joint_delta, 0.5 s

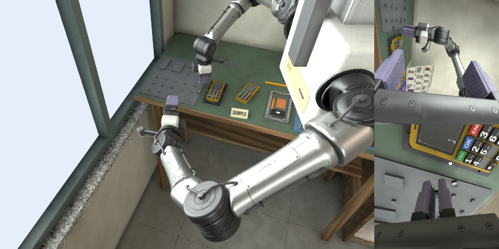R joints 22 78 -60 121 58 -66 39, 314 -404 914, 0 0 -100, -14 99 0, 10. L joints 67 25 -105 92 20 31 132, 445 -81 1045, -12 -99 0, 0 0 100, 94. Torso joints 468. Base. Camera 433 661 1787, -3 -67 -74, -100 4 1

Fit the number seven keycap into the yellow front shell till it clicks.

R475444476593399432917498 L501500500501500499501500 T499 B500500500
